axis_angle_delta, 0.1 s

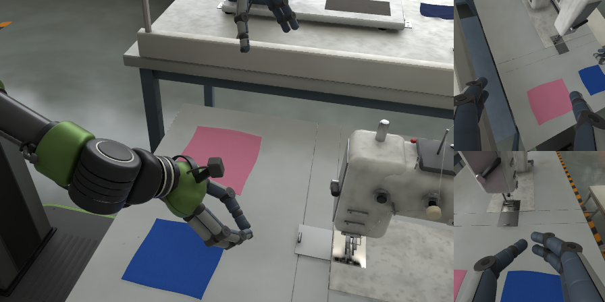R 649 -218 92, 74 5 -67, 7 -100 0, 5, tips 0 -11 145, 12 11 146, -12 11 146. L 618 150 249, 44 -27 -86, -46 -89 5, 126, tips 0 75 145, 12 -74 147, -12 -74 147. Camera 732 -645 611, -18 75 -64, 97 24 1

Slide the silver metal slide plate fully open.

right position: 0.0 0.0 0.1; rotation: -0.43 -0.85 0.31 0.1; gripper: 0.7; thumb: 0.0 -0.1 0.0; index: 0.0 0.1 0.0; middle: 0.0 0.1 0.0
left position: 0.0 0.1 -2.4
